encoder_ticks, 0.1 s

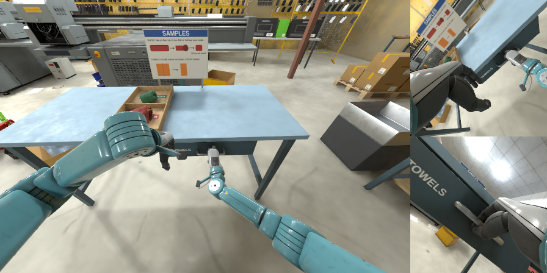R joints 43 2 -59 53 -81 -47 117, 675 -33 724, 81 2 -58, 58 2 81, 0, tips 13 43 122, 20 49 123, 5 48 121. L joints 68 29 -53 131 36 -114 68, 474 118 923, 0 0 -100, -100 -2 0, 45, tips 15 -16 124, 21 -77 125, 4 -77 125. Torso joints 218. Base. Head 0 42. Camera 190 0 1278, 74 0 -67, 0 -100 0
2542,2069,1374,2654,1124,1515,3376,0,13,43,122,20,49,123,5,48,121,2821,2383,1444,3534,2453,746,2826,45,15,-16,124,21,-77,125,4,-77,125,218,0,0,2048,2047,2527

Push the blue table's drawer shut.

2558,2063,1383,2642,1133,1528,3370,0,19,73,107,19,32,114,5,45,119,2820,2383,1443,3534,2452,747,2826,45,15,-16,124,22,-77,125,4,-77,125,219,0,0,2048,2048,2526
